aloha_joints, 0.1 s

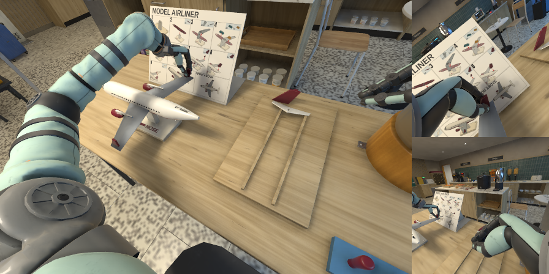R joints 92 75 -56 126 97 -51 104, 466 -38 277, -13 73 -67, 98 18 0, 0, tips 11 34 103, 18 40 105, 3 41 105. L joints 47 77 -17 86 102 -78 37, 595 426 133, 1 -16 -99, -100 3 -2, 1, tips 12 -33 105, 17 -46 106, 3 -46 105. Torso joints 182. Base. Head 32 42. Camera 169 45 472, 48 39 -78, 52 -85 -11
[0.817, 1.335, -0.299, 1.498, 1.773, -1.363, 0.649, 0.01, 0.012, -0.033, 0.105, 0.017, -0.046, 0.106, 0.003, -0.046, 0.105, 1.611, 1.305, -0.981, 2.203, 1.685, -0.899, 1.808, 0.00, 0.011, 0.034, 0.103, 0.018, 0.040, 0.105, 0.003, 0.041, 0.105, 0.182, 0.000, 0.000, 0.000, 0.558, 0.733]

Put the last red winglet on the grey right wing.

[0.816, 1.332, -0.300, 1.495, 1.769, -1.360, 0.646, 0.00, 0.013, -0.043, 0.101, 0.017, -0.038, 0.103, 0.003, -0.044, 0.104, 1.612, 1.304, -0.981, 2.201, 1.685, -0.899, 1.808, 0.00, 0.011, 0.036, 0.102, 0.019, 0.041, 0.105, 0.004, 0.040, 0.104, 0.182, 0.000, 0.000, 0.000, 0.556, 0.733]
